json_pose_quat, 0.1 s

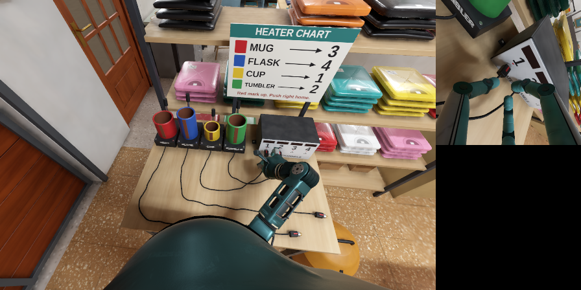R 471 -315 80, 72 -30 -62, -5 -92 39, 28, tips 0 -27 152, 13 7 148, -21 12 152. Base. Camera 103 -13 733, 59 -10 -80, -17 -99 0
{"arm": {"position": [0.471, -0.315, 0.080], "rotation": [0.194, 0.898, 0.056, 0.391], "gripper": 0.028, "thumb": [0.000, -0.027, 0.152], "index": [0.013, 0.007, 0.148], "middle": [-0.021, 0.012, 0.152]}, "base": [0.000, 0.000, 0.000]}

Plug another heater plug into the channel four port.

{"arm": {"position": [0.427, -0.327, 0.084], "rotation": [0.231, 0.901, -0.057, 0.362], "gripper": 0.033, "thumb": [0.000, -0.026, 0.153], "index": [0.021, 0.012, 0.151], "middle": [-0.022, 0.013, 0.151]}}
